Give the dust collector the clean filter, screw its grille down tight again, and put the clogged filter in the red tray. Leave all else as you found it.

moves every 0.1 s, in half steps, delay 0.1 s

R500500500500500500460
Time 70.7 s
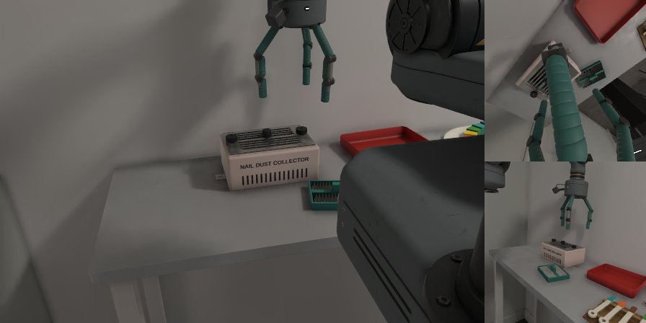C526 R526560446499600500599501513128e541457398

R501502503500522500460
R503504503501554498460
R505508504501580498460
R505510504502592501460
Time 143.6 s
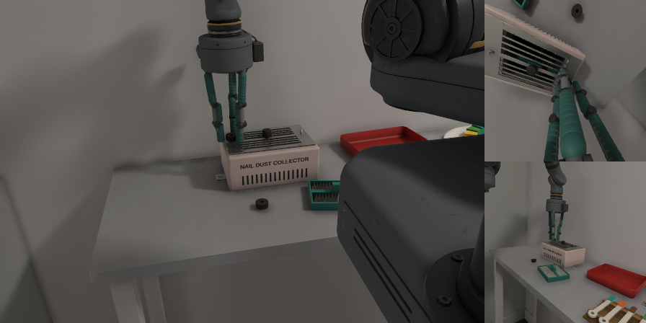C526 R491578443500600500468500405031e516471402

R500500500500546500500
hold
hold
R500500500501500498489
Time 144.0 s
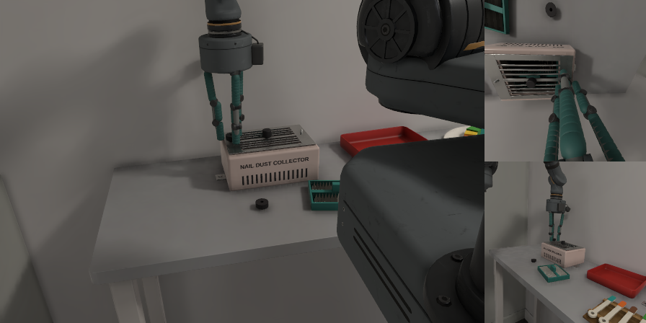C526 R491578443500600500441500420031e516471401

hold
hold
hold
hold
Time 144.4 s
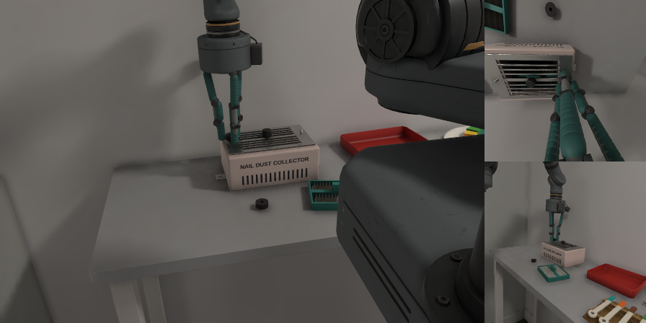C526 R491578443500600500440500420023e515471401

R503500499500500500496
R502500501500478500500
R502500501500436500500
R502500501500402500500
R502500501498390499500
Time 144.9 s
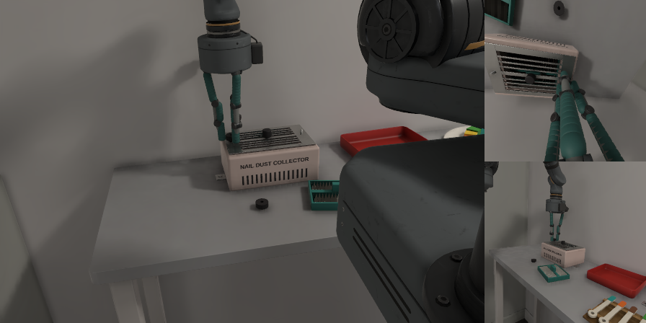C526 R491578443500600500459500409023e516471401

R502498501498388499500
R500498500500388500500
R500498500500390500500
R500500500500390500500
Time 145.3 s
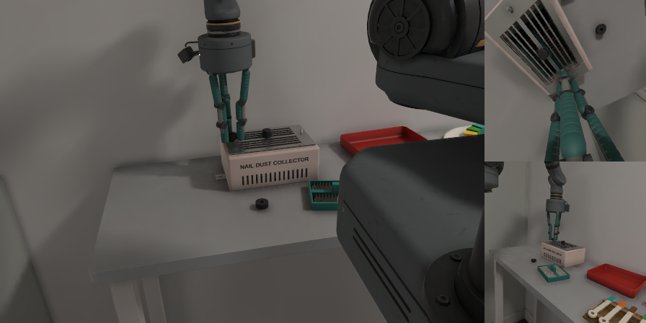C526 R491578443500600500540500408023e517470402

R500500500498388499500
R500500500498388499500
R500500500500390500500
R500500500500390500500
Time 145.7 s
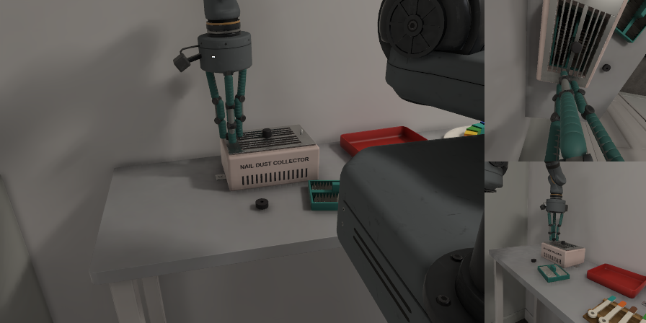C526 R491578443500600500595500468023e519471403

R500498500498388499500
R500500500498388499500
R500500500498390499500
R500500500500390500500
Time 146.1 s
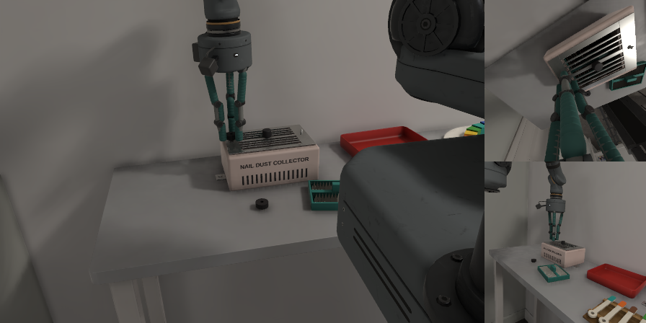C526 R491578443500600500587500549023e520471404

R500498500500388500500
R500498500498388499500
R500500500498388499500
R500500500500390500500
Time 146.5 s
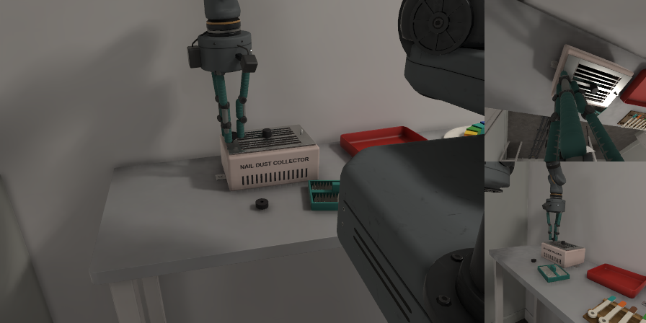C526 R491577443500600500522500598023e522471404

R500500500500390500500
R500500500498388499500
R500500500498388499500
R500500500500390500500
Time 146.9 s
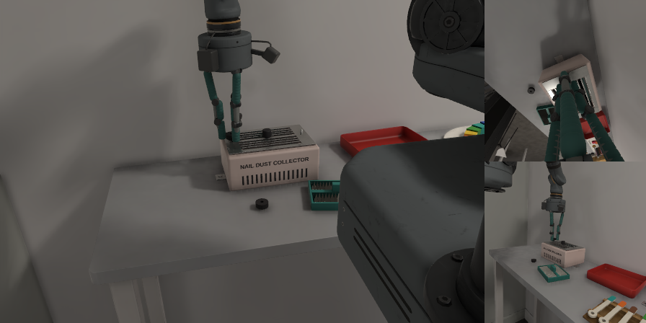C526 R491577443500600500442500582023e523472405

R500500500500390500500
R500498500500388500500
R500498500500410500500
R500500500500454500500
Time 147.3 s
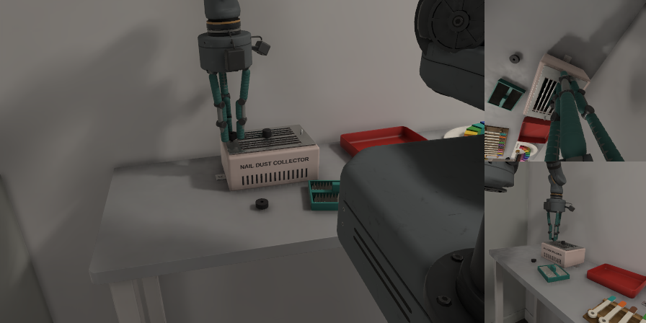C526 R491577443500600500401500512023e524473405

hold
hold
R500490500500500500500
R496478499500502500500
